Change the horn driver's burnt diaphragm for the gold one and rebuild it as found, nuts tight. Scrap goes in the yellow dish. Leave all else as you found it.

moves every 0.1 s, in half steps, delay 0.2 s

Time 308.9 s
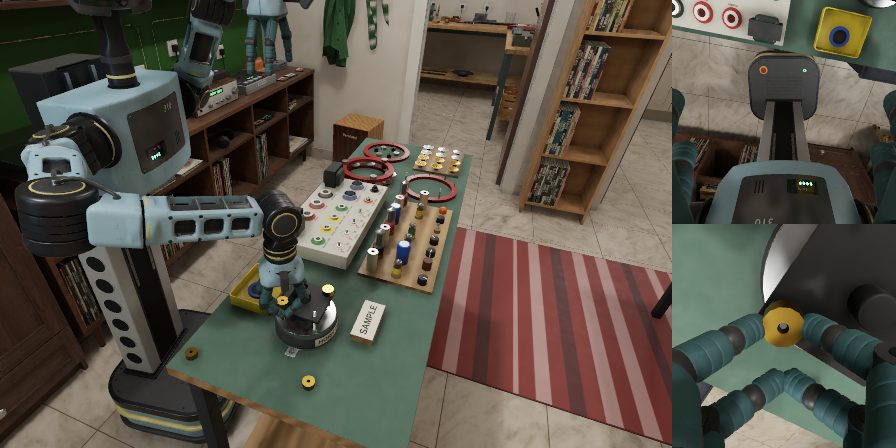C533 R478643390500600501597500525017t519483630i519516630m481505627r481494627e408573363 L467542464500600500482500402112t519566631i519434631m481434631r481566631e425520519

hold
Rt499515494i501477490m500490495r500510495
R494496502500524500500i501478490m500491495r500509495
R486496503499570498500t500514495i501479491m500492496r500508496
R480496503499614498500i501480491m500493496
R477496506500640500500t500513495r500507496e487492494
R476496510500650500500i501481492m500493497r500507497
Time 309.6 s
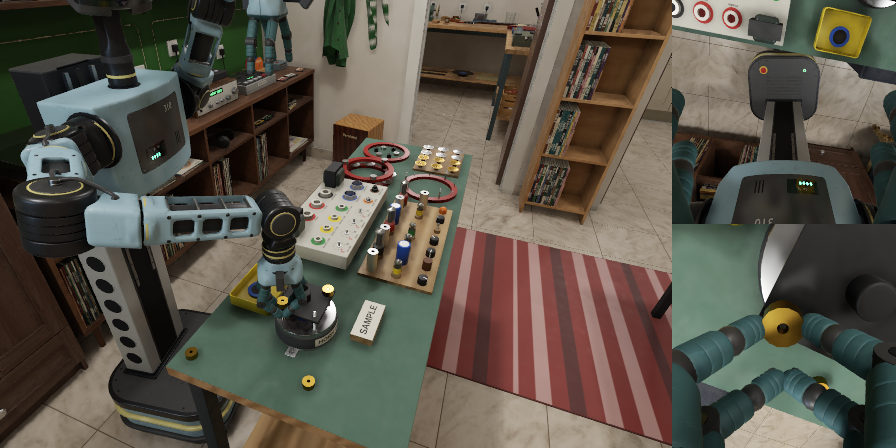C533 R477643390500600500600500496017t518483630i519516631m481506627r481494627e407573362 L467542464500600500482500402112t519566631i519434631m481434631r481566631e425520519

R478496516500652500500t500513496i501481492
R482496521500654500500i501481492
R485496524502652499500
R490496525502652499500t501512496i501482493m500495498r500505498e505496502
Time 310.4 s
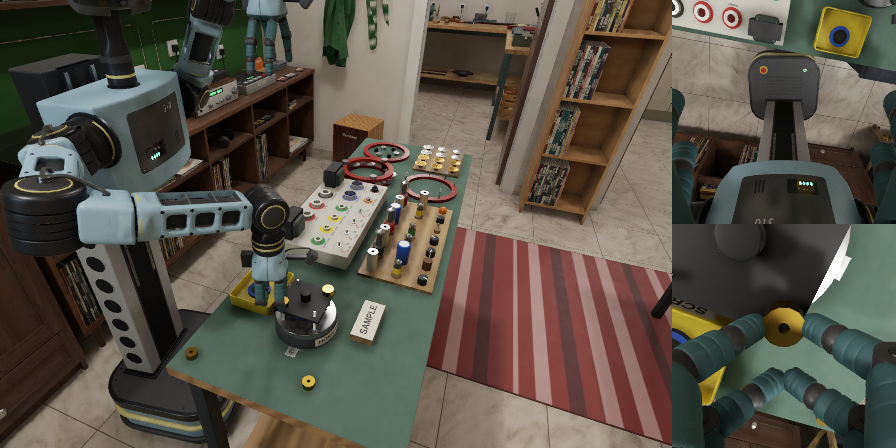C533 R472643396500600500482500402018t518483631i519517631m481506627r481493627e406571362 L467542464500600500482500402112t519566631i519434631m481434631r481566631e425520519

R515498520499652498500t500507498m500500499r500501500
R519496517500652500500t500504499i500493498m500499500r500501500
R521496512500652500500t500499500i500499500m500499500r500500499
Rt500498500i500502500m500502501r500498500
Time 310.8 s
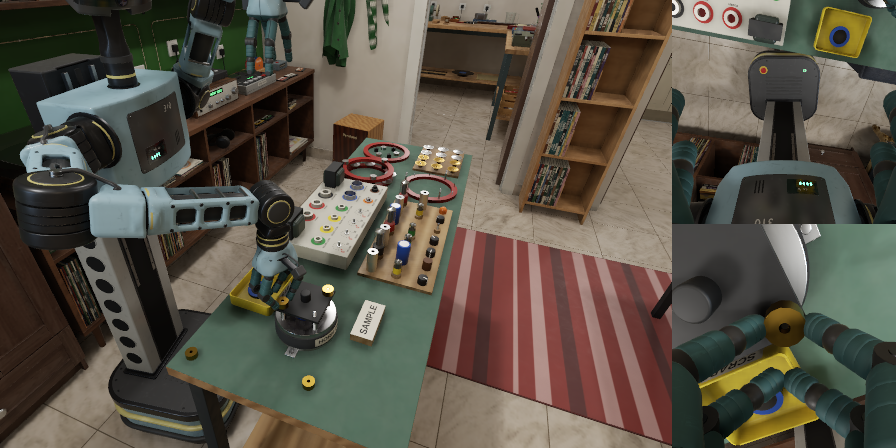C533 R475643399500600500414500449019t518483631i519518632m481507627r481493628e409571364 L467542464500600500482500402112t519566631i519434631m481434631r481566631e425520519

R499498503500510500500t500496500i500504499m500504500r500496500e503494503
R485500499500422500500t500494500i500505499m500510501r500491501
R479498495500370500500t500496500m500511502r500489502
R479498488500352500500i500501500m500510503r500490503
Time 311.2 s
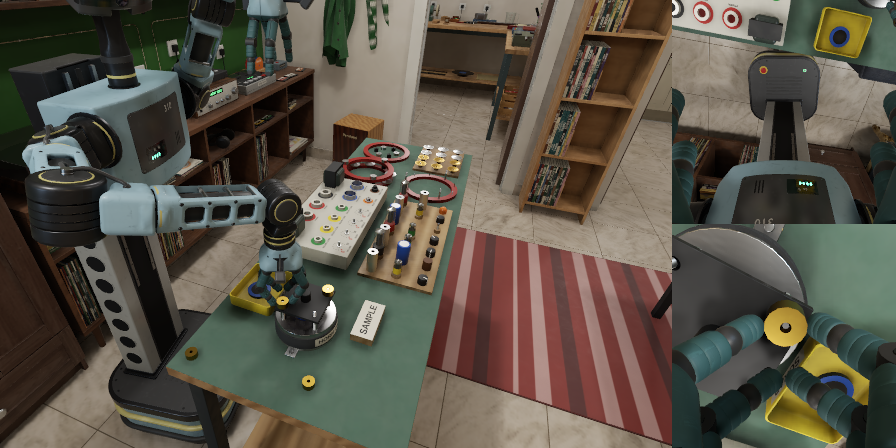C533 R476643399499600500404499473027t518479631i519522631m481511628r481489628e410570364 L467542464500600500482500402112t519566631i519434631m481434631r481566631e425520519

R481498483500348500500m500507502r500493502
R485500480500348500500t501500500r500495502e481506488
R489500481500348500500m500503501e484500491
R495498479500348500500
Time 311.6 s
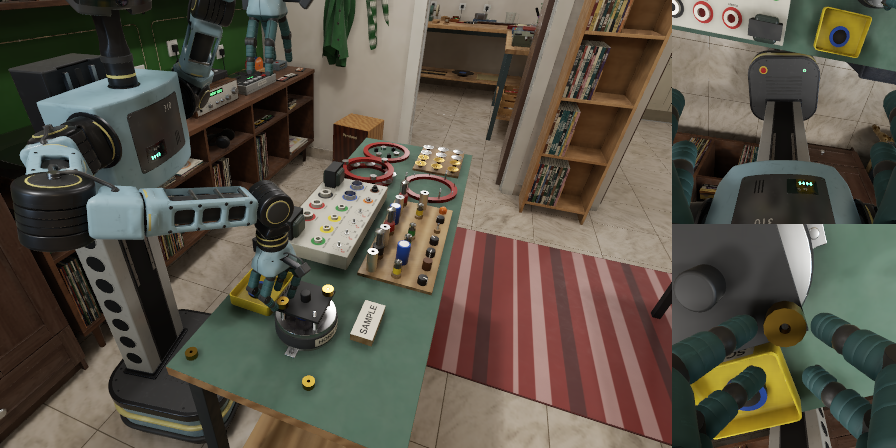C533 R473643397500600500456500410030t518477631i519523631m481521630r481479630e407571362 L467542464500600500482500402112t519566631i519434631m481434631r481566631e425520519

R501498478500348500500
R505498479500348500500m500501500
R510498481500348500500
R514500485500348500500e508504504
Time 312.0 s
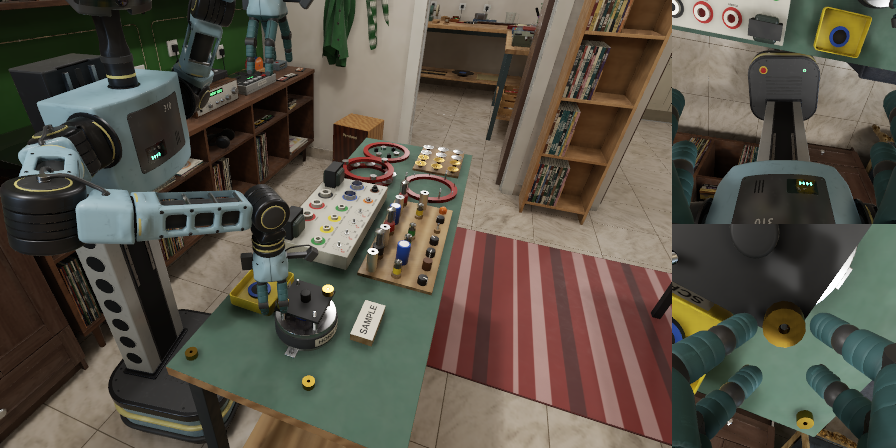C533 R473643393500600500539500408030t519477631i519523631m481522631r481478631e405572361 L467542464500600500482500402112t519566631i519434631m481434631r481566631e425520519

R519498487500348500500e513498508
R521498493500348500500t500505500i500495500m500495500r500505500
R523498498499348498500
R518498502499374498500t500505500i500495500m500495500r500505500
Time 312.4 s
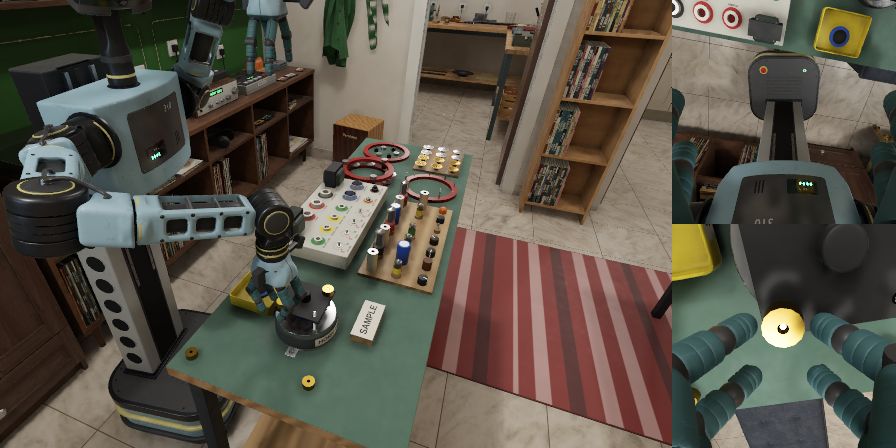C533 R476643390500600501595500469028t519478631i519522631m481522631r481478631e406572362 L467542464500600500482500402112t519566631i519434631m481434631r481566631e425520519

R511498502499418498500t500501500i500499500m500499500r500501500
Rt500511496i500484494m500485494r500516494
Rt500520490i500470484m500471484r500529484
Rt500524488i500465479m500468480r500533480
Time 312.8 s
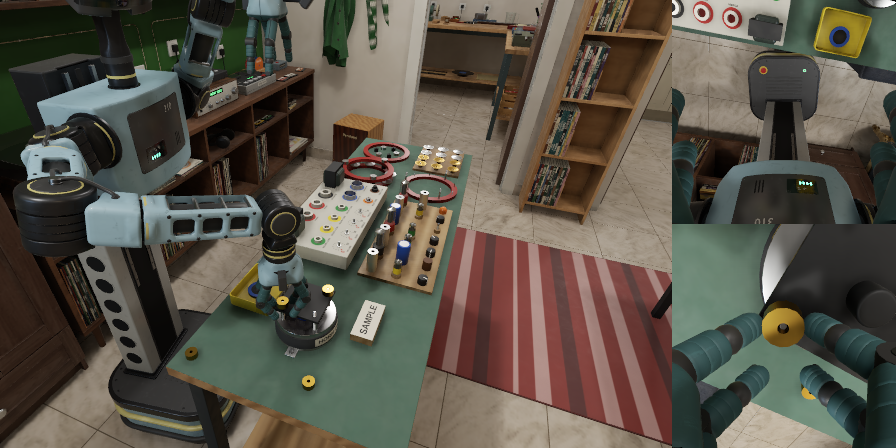C533 R478643390500600501597500525020t519482631i519518631m481516630r481485630e408573363 L467542464500600500482500402112t519566631i519434631m481434631r481566631e425520518

Rt500520490i500469482m500481488r500519488
R499496503500508500500t499518492i500472485m500485492r500515491
R492496501500548500500i500473486r500514492
R484496502500594500500t500517493m500486493
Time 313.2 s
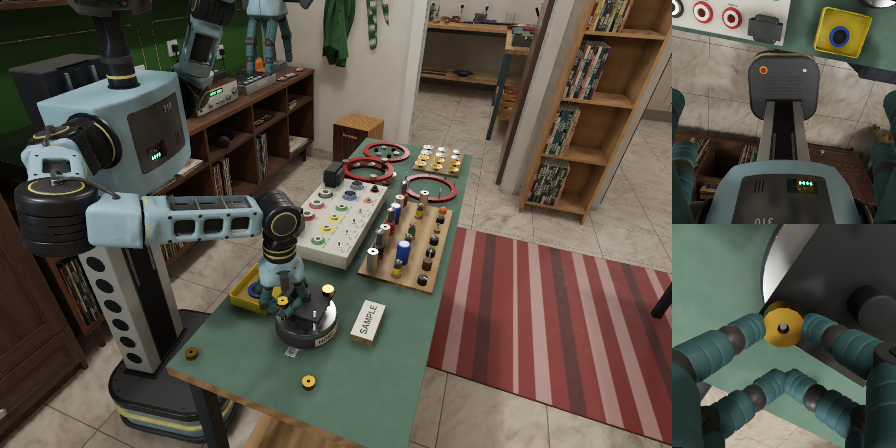C533 R478643390500600500597500525017t519483630i519516630m481506626r481495626e408573363 L467542464500600500482500402112t519566631i519434631m481434631r481566631e425520518

R478496504500632500500e489496493
R475496509500648500500i500474487r500513493e487490494
R477496512500652500500
R479498518500652500500t500516493i500475487m500487493
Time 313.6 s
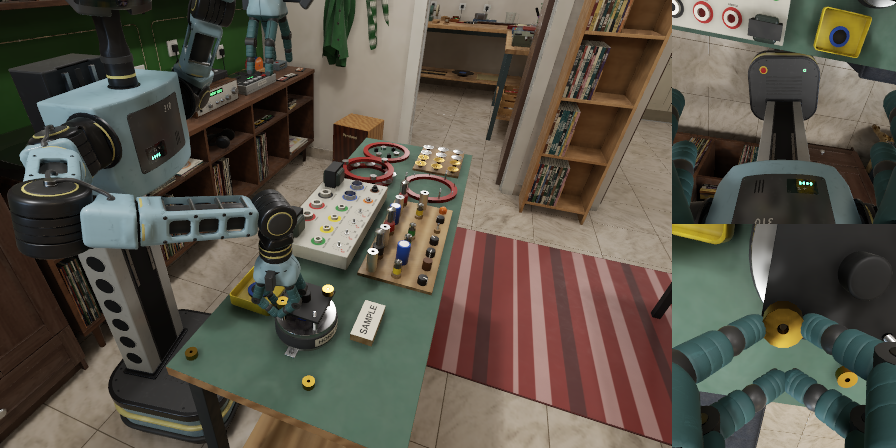C533 R476643390500600500594500465017t519483630i519516630m481506626r481495626e406573361 L467542464500600500482500402112t519566631i519434631m481434631r481566631e425520519

R484496520500652500500i500475488m500488494r500512494
R487496524500654500500t500515494i500476488
R492496526500654500500m500489494e508492506
R497496529500654500500
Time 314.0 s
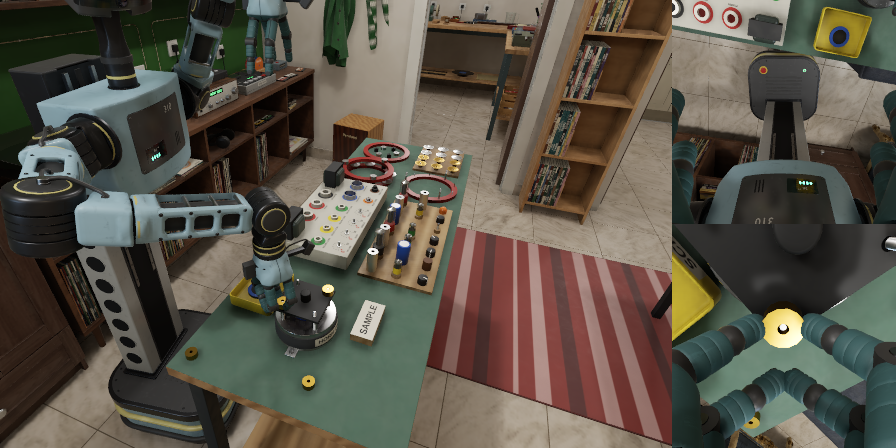C533 R473643393500600500535500406017t519483630i519516630m481506626r481495627e405572361 L467542464500600500482500402112t519566631i519434631m481434631r481566631e425521518

R503498527499652498500
R509498525499652498500t500514494i500477489m500490494r500511494
R512496523499652498500
R517496519501652497500t500511496i500483493m500492496r500508496e522496514
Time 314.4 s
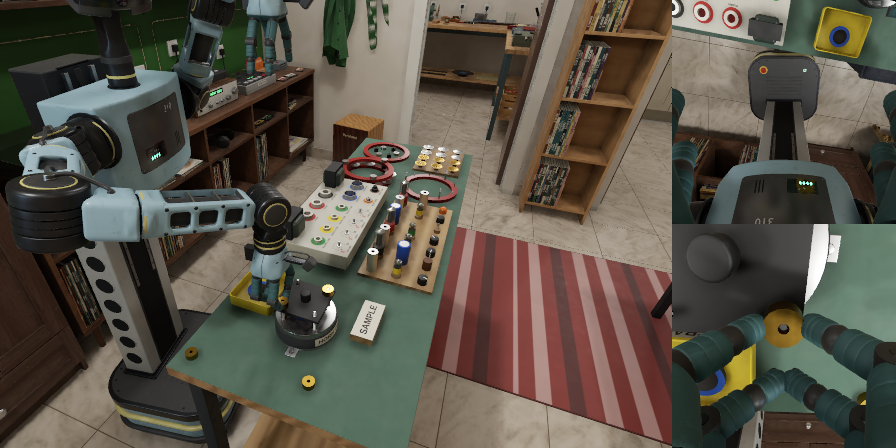C533 R473643397500600499452499412017t519483630i519516630m481506626r481495627e407571362 L467542464500600500482500402112t519566631i519434631m481434631r481566631e425520518

R520496516501652497500t500504499i500494498m500497499r500503499e522492515
R519498510499636498500t500499500i500501500m500501500r500499500e520490514
R506498506500556500500t500497500i500502500m500503500r500497500
R492498501500464500500t500495500i500503500m500504500r500496500
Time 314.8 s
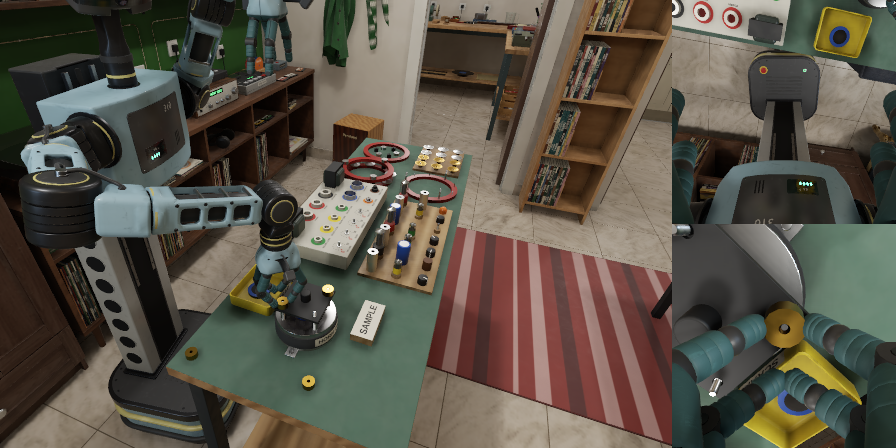C533 R476643399500600500402500478020t519483630i519519631m481507627r481494627e410570364 L467542464500600500482500402112t519566631i519434631m481434631r481566631e425520519

R482498496500392500500
R478498491500360500500t500499500
R480498486500350500500i500501500m500507502r500492502e481504488
R483498483500348500500t500500501m500508503r500491503e484500491
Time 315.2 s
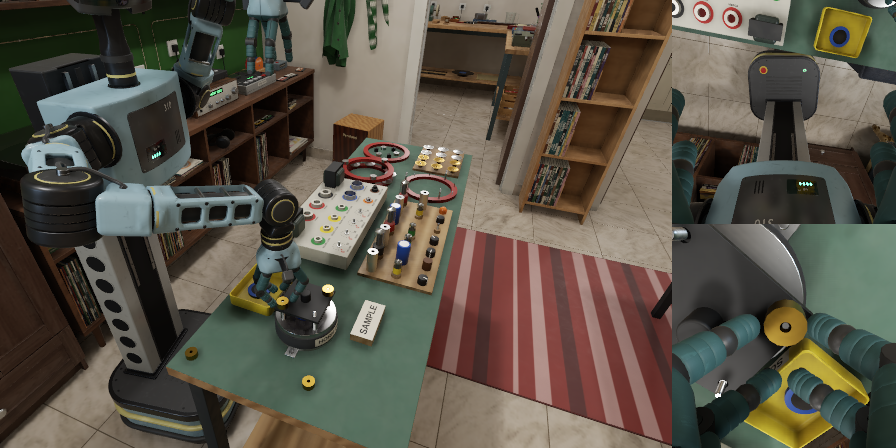C533 R475643399500600500416500446027t519478630i519521631m481510627r481490627e409571363 L467542464500600500482500402112t519566631i519434631m481434631r481566631e425520519

R488498479500348500500i500501500m500508503r500491503
R493498479500348500500t500499501m500507502r500493502
R496498478498348501500t500499500i500501500r500495501
R501498478498348501500m500504501
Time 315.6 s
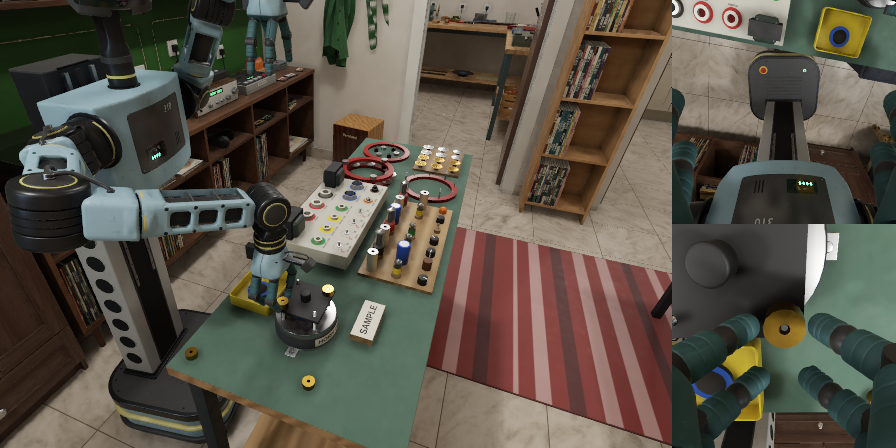C533 R473643395500600500486500401028t519478631i519522631m481519630r481481630e406571362 L467542464500600500482500402112t519566631i519434631m481434631r481566631e425520518

R508498480498348501500t500499500e503502501
R513500483500348500500r500498501e505500502
R518498485500348500500
R519500489500346500500t500505500i500495500m500496500r500504500
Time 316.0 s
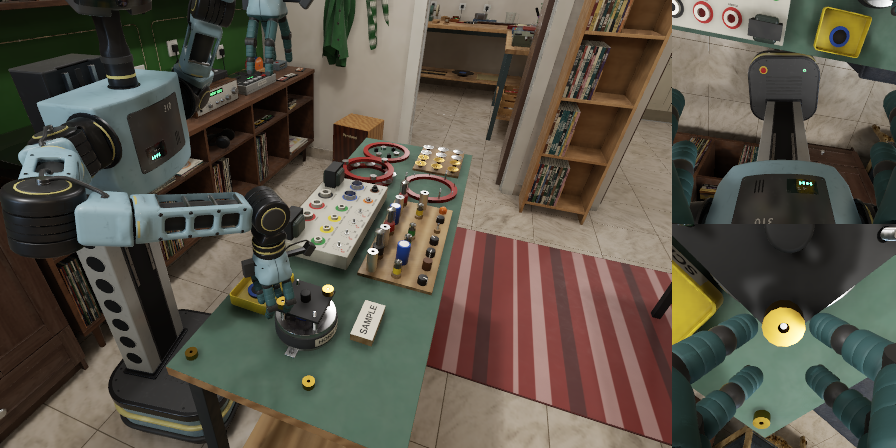C533 R474643392500600500566500424029t519477631i519523631m481522631r481478631e405572361 L467542464500600500482500402112t519566631i519434631m481434631r481566631e425520519

R521498495500346500500r500505500
R522498501500354500500t500505500i500495500m500496500r500505500
R516498503500396500500t500500499i500496500m500496500r500505500
R508498504500442500500t500511496i500484494m500485495r500515494
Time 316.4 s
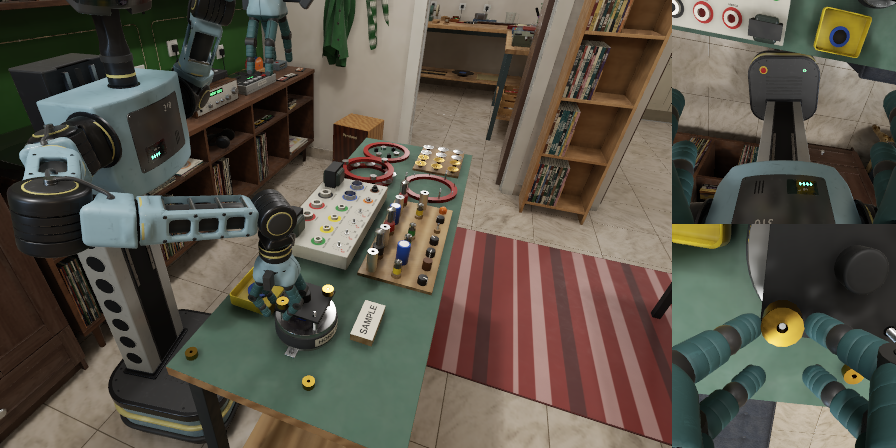C533 R477643390500600500600500500023t519481631i519519631m481519631r481481631e407573362 L467542464500600500482500402112t519566631i519434631m481434631r481566631e425520519

Rt500521490i500470484m500471485r500529484
Rt500526487i500464478m500467479r500533479
Rt500523489i500468481m500479487r500520487
Rt500522490i500468482m500481489r500519489
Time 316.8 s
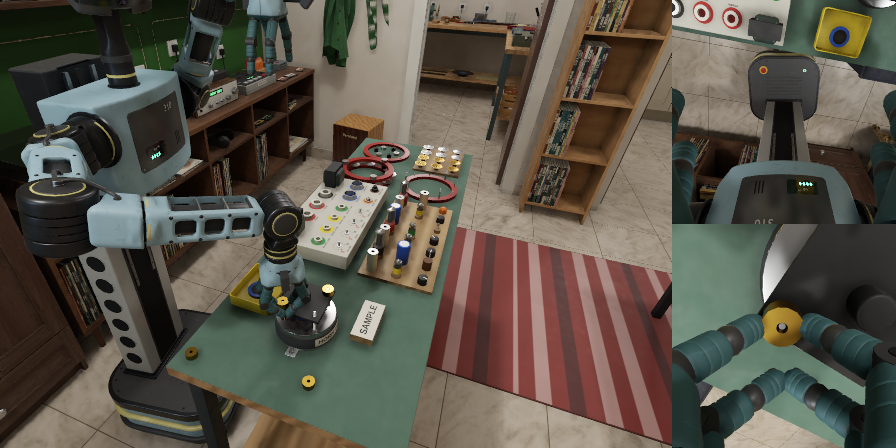C533 R478643390500600501597500526017t519483630i519516630m481505626r481495626e408574363 L467542464500600500482500402112t519566631i519434631m481434631r481566631e425520519

R494496502499526498500t500521491i500470483m500483490r500517490
R485498501499572498500t500520492i500471484m500484491r500516491e492490496
R480498503500616500500i500472485r500515491
R477498506500640500500t500519492i500472486m500485492r500515492
R476498510500650500500t500518493i500473487m500486493r500514493
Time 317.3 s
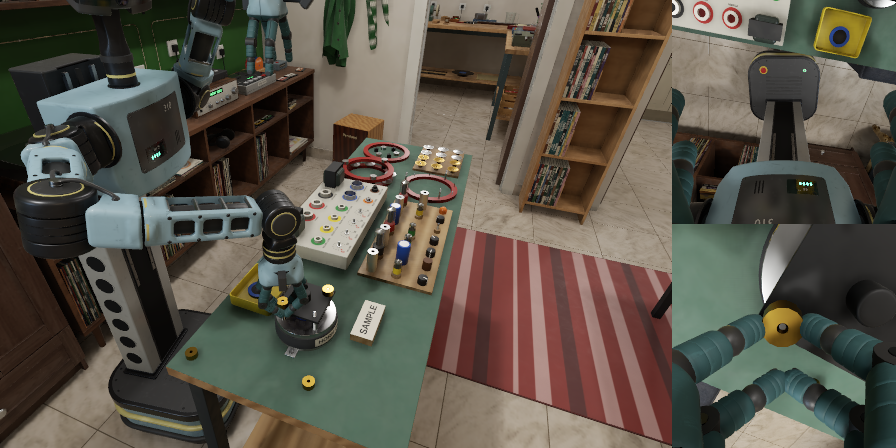C533 R477643390501600500600499505017t519483630i519516630m481506626r481495626e407572362 L467542464500600500482500402112t519566631i519434631m481434631r481566631e425520519

R478498516500652500500i500474487m500487493r500513493
R481498519500652500500t500517494i500475488m500488494r500512494
R485498522500652500500t500516494i500476488m500489494r500511494e500496500
R490498525500652500500t500515495i500478490m500490495r500510495e506492504
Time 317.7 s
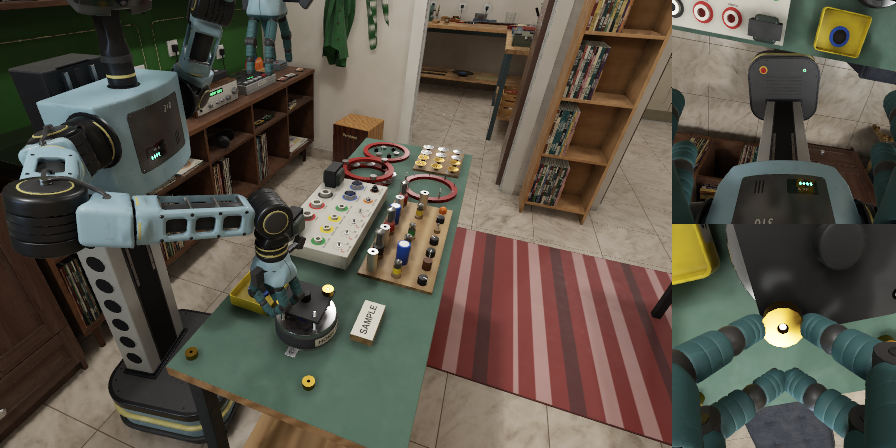C533 R474643391500600500571500429017t518483630i519516631m481506627r481495626e405573361 L467542464500600500482500402112t519566631i519434631m481434631r481566631e425520519

R495498527500652500500t500514495i500479491m500492496r500508496e511492507
R501498527500652500500t500513495i500480491m500493496r500507496e514490510
R505498526500652500500t500512496i500481492m500494497r500506497
R510498524499652498500t500511497i500482493m500495498r500505498
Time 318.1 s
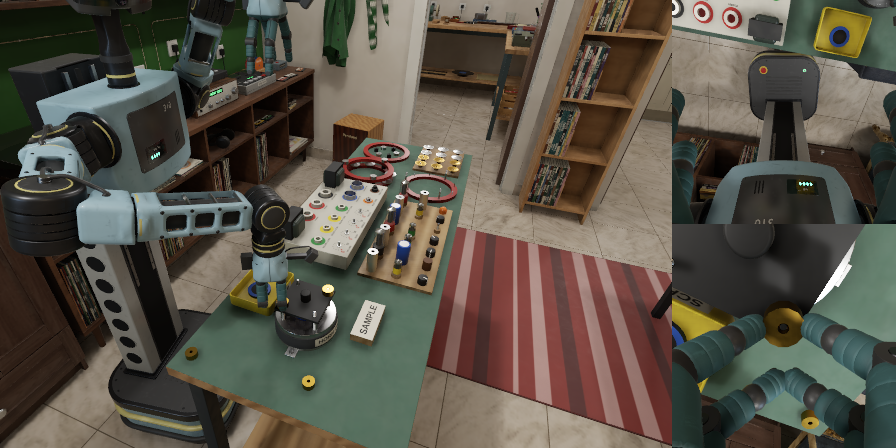C533 R472643395500600500493500400017t518483630i519517631m481506627r481495627e406571362 L467542464500600500482500402112t519566631i519434631m481434631r481566631e425520519

R516498522499654498500i500483493r500504498
R519498517499654498500t500506498i500491497m500497499r500502499
R521498512500652500500t500500499i500499500m500500499r500501500e522496515
R513498508t500497500i500502500m500502500r500498500
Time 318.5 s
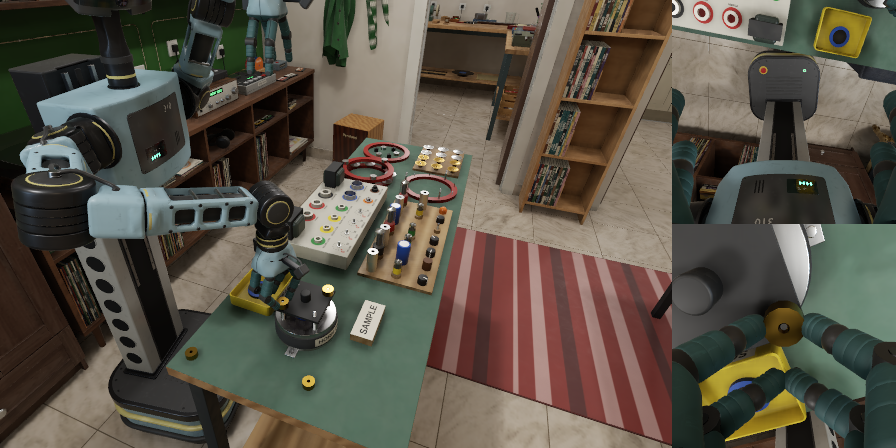C533 R474643398500600499420500440018t518484631i519517631m481507627r481494627e409571364 L467542464500600500482500402112t519566631i519434631m481434631r481566631e425520518

R499500503500510500500t500496500i500503500m500504500r500496500
R485500499499422498500t500494500i500504499m500509501r500490501
R478498493500370500500t500496500i500504499m500511502r500488502
R479498488500352500500i500502500m500510503r500489503e481500488
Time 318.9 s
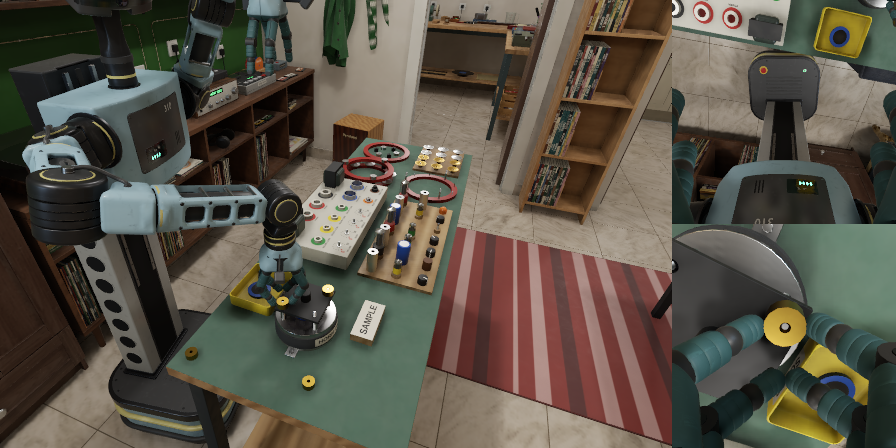C533 R476643399499600500402499481025t518480631i519520631m481510627r481491627e410571364 L467542464500600500482500402112t519566631i519434631m481434631r481566631e425520518

R482498485500348500500m500507502r500492502
R485500482500348500500m500505502r500495502
R491498480500348500500
R495498479500348500500r500498501
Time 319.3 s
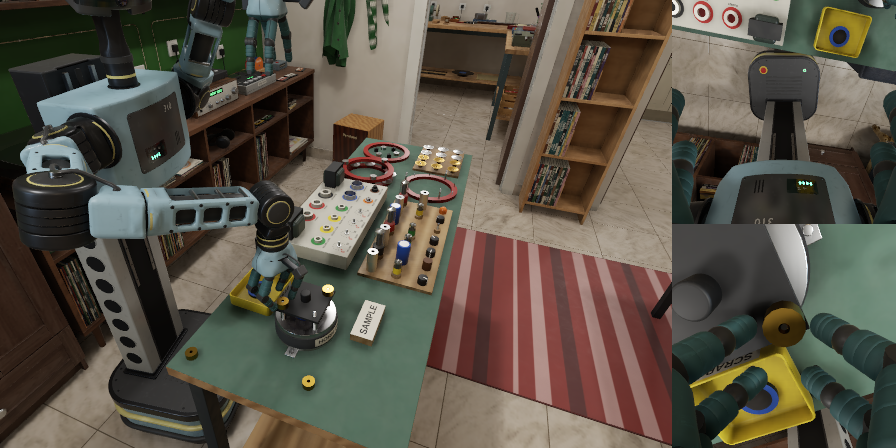C533 R473643397500600500446500416030t518477631i519523631m481520630r481479630e407571362 L467542464500600500482500402112t519566631i519434631m481434631r481566631e425520518

R500498477500348500500
R505498479498348501500m500501500e500500500
R510498481498348501500
R516498484500348500500
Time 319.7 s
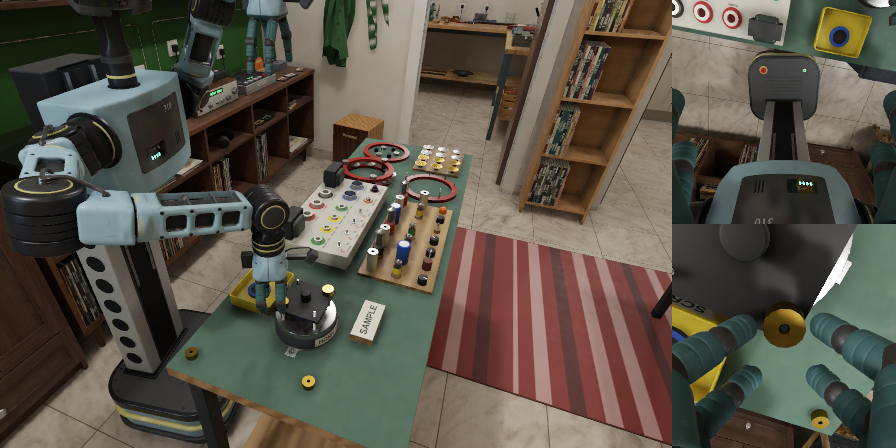C533 R473643393500600500529500404030t518477631i519523631m481522631r481477631e405573361 L467542464500600500482500402112t519566631i519434631m481434631r481566631e425520519

R517500488500348500500
R520498491500348500500t501504500i500495500m500495500r500505500
R520498497500348500500e521502512
R520498502500372500500t500504500i500495500m500495500r500505500e519496512
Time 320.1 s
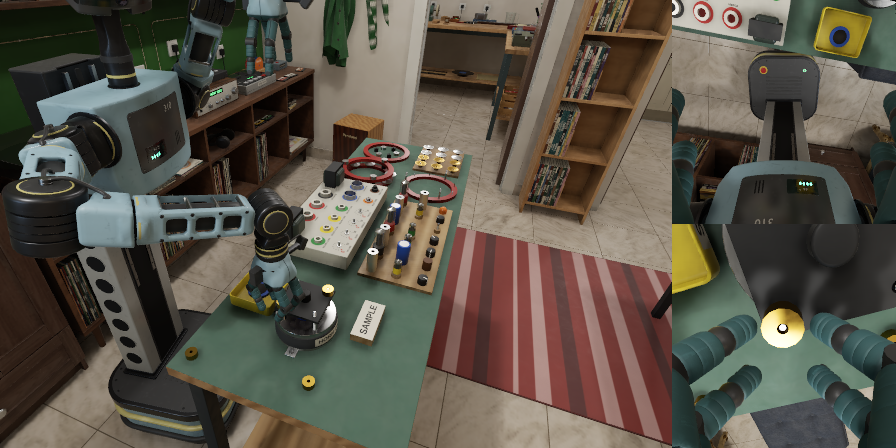C533 R475643390500600501591500459030t518477631i519523631m481523631r481477631e406573361 L467542464500600500482500402112t519566631i519434631m481434631r481566631e425520519

R512498504500418500500t500504500i500496500m500496500r500504500e514494510
Rt499500500i500499500m500499500r500501500e506498504
Rt500511496i500482493m500483493r500517493
Rt500521490i500467482m500469483r500531483
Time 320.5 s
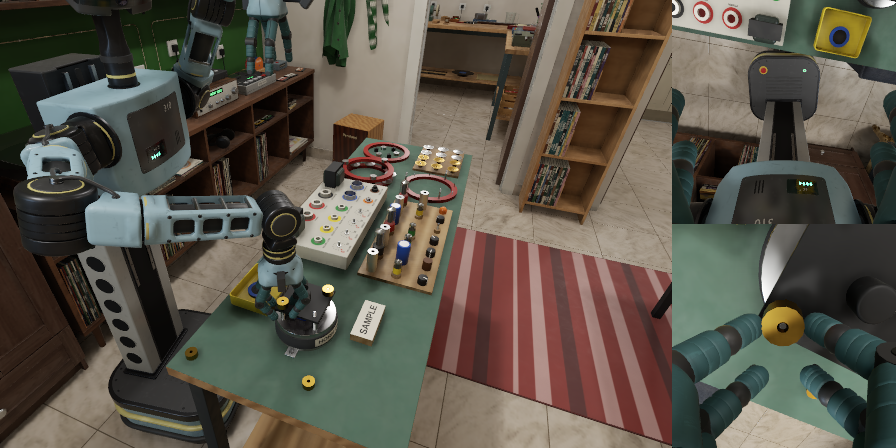C533 R478643390500600501597500523021t519481631i519518631m481517631r481483631e408572363 L467542464500600500482500402112t519566631i519434631m481434631r481566631e425521518

Rt500525488i500463477m500467479r500533479
Rt500521490i500467481m500480487r500520487
Rt500520491i500469483m500481489r500519489
R494498500500526500500t500518492i500471485m500484491r500516491
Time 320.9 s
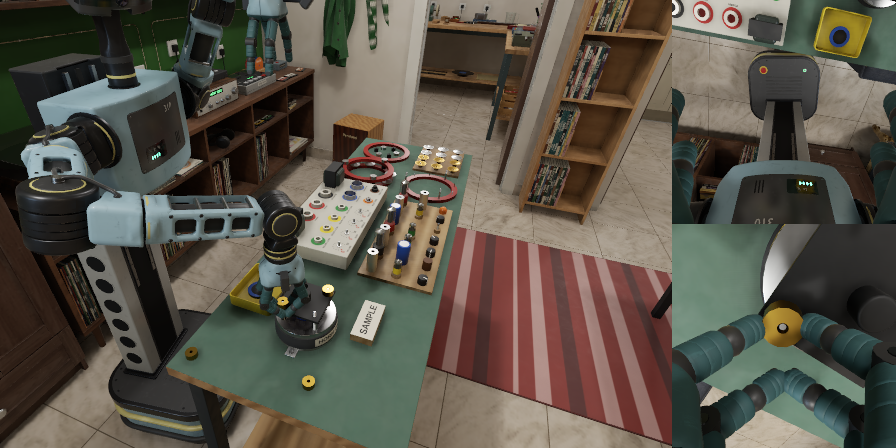C533 R478643390500600501597500525017t518483630i519516631m481505626r481495626e408573363 L467542464500600500482500402112t519566631i519434631m481434631r481566631e425520519

R487498500500572500500t500517493i500473486m500485492r500515492
R480498503500614500500i500473487m500486493r500514493
R477498506500640500500t500516494i500474488
R476498510500650500500i500475488m500487493r500513493
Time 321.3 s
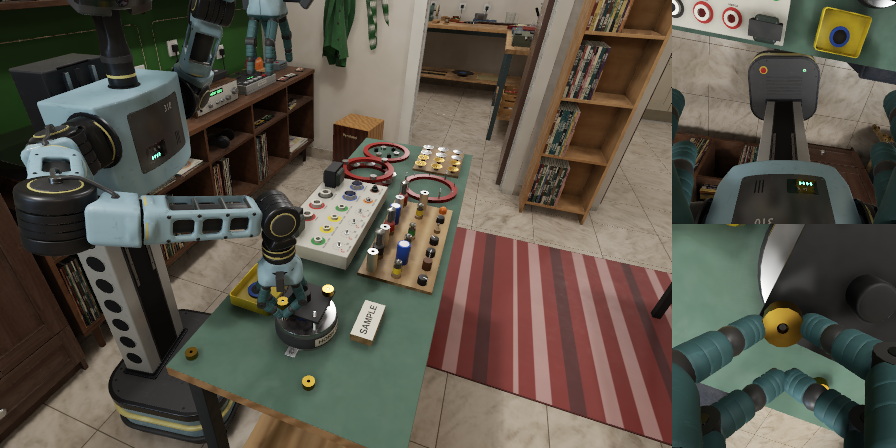C533 R477643390500600501600500495017t518483630i519516631m481506627r481495627e407573362 L467542464500600500482500402112t519566631i519434631m481434631r481566631e425520519

R477498514500652500500t500515495i500476489m500488494r500512494e492494496
R481498519500652500500i500477489m500489494r500511494
R485498522500652500500t500514495i500478490m500489495
R490498525500652500500t500513495m500491495r500509495
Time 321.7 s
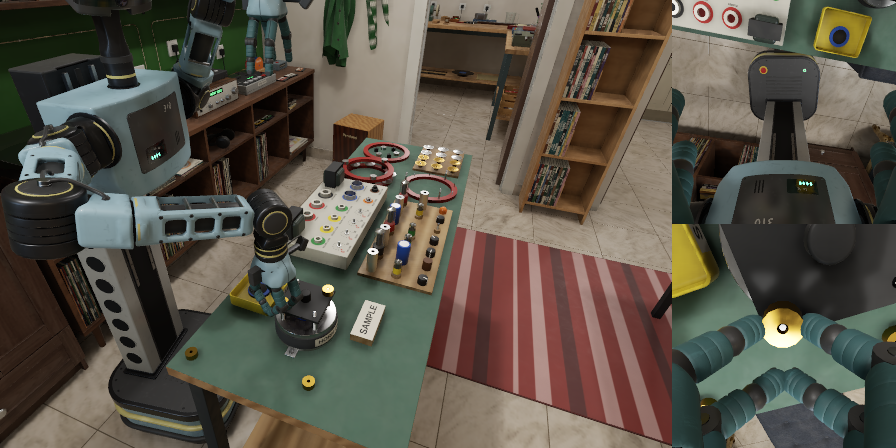C533 R474643392500600500563500422017t518483630i519516631m481506627r481495627e405572361 L467542464500600500482500402112t519566631i519434631m481434631r481566631e425520519

R495498527500652500500i500480491m500492496r500508496
R499498528500652500500t501512496i500481492r500507497e516494509
R505498528500654500500t501511496m500493497e519490512
R510498524500654500500i499482492r500507497e522492514
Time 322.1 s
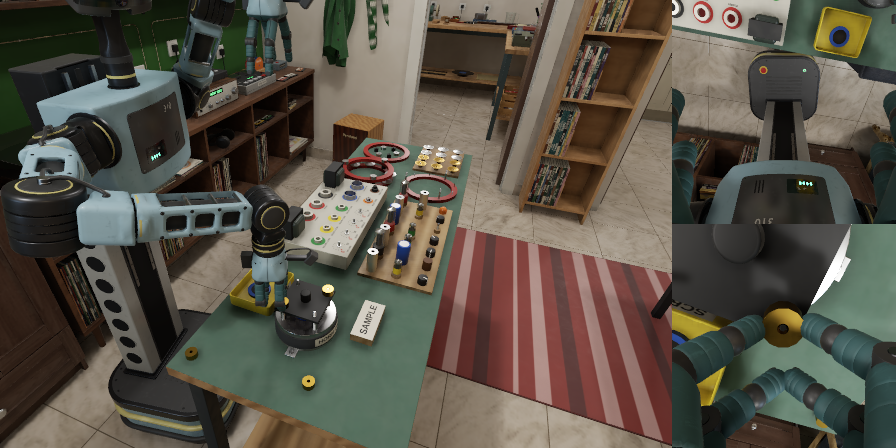C533 R472643395500600500482500402017t518483630i519516631m481506627r481494627e406572361 L467542464500600500482500402112t519566631i519434631m481434631r481566631e425520519

R514498521500652500500i499482493m500494497r500506497e522492515
R519498517500652500500t500505499i500491497m500497499r500503499
R522498514500652500500t499500500i500501500m500499500r500500499
R515498507499602498500t500498500i500502500m500502500r500498500
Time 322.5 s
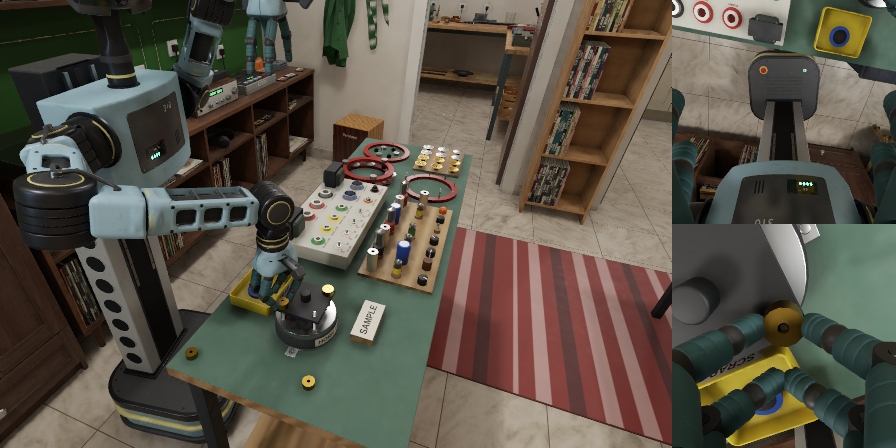C533 R475643399500600500414500449018t519483630i519517631m481506627r481494628e409570364 L467542464500600500482500402112t519566631i519434631m481434631r481566631e425520519

R501498502499510498500t500496500i500504500m500504500r500496500
R485498499500422500500t500494500i500504499m500510501r500490501
R478498493500370500500t500496500i500504499m500512502r500488502e483502489
R477498489500352500500i500502500m500511503r500489503e483500489
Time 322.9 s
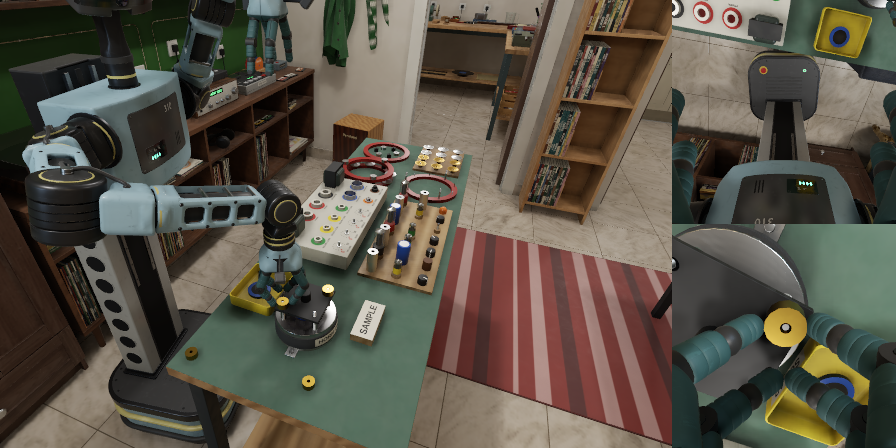C533 R476643399500600500404500473026t518479631i519521631m481511628r481489628e410571364 L467542464500600500482500402112t519566631i519434631m481434631r481566631e425520518

R482500485500348500500r500493502
R485500482500348500500m500505501r500496501
R491500480500348500500r500497501
R495498479500348500500
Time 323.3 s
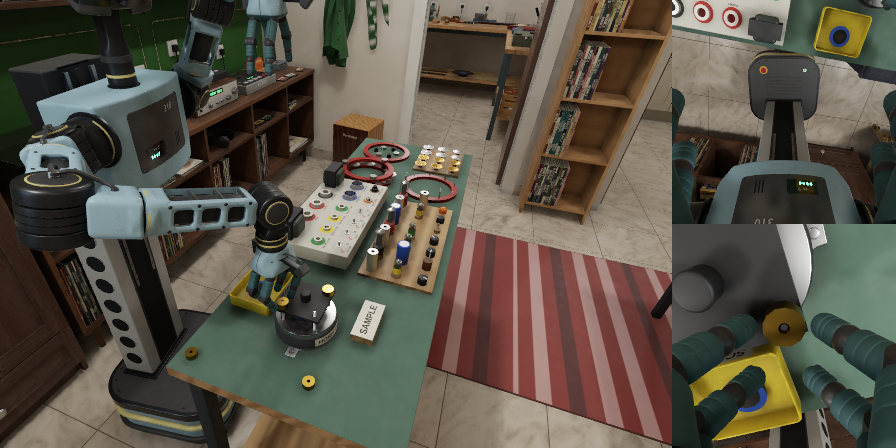C533 R473643397500600500456500410031t518477631i519523631m481521631r481479630e407571362 L467542464500600500482500402112t519566631i519434631m481434631r481566631e425520519

R500498477498348501500t500500501
R505498477498348501500e497500499
R510498480500348500500e503500501
R514498485500348500500e508496506
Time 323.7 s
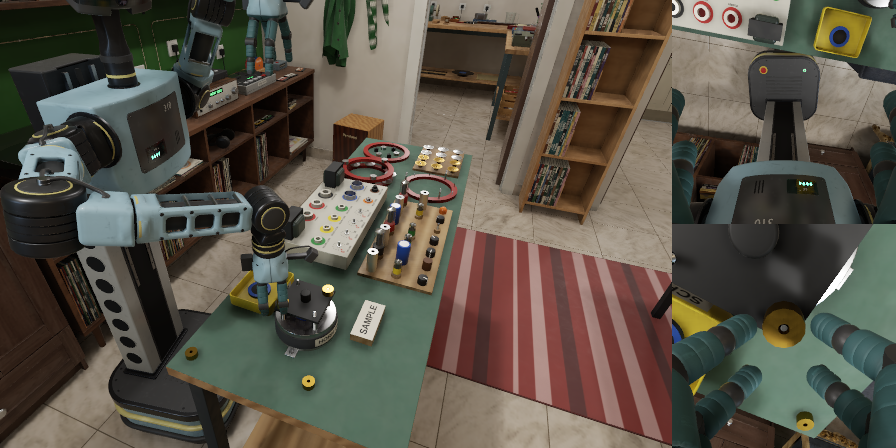C533 R473643393500600500539500408031t518477631i519523631m481523631r481477631e405572361 L467542464500600500482500402112t519566631i519434631m481434631r481566631e425520519

R518498490500348500500
R521498493500348500500t500506500i500495500m500496501r500505500
R523498498500348500500
R520498502500374500500t500506500i500495500m500496501r500505500
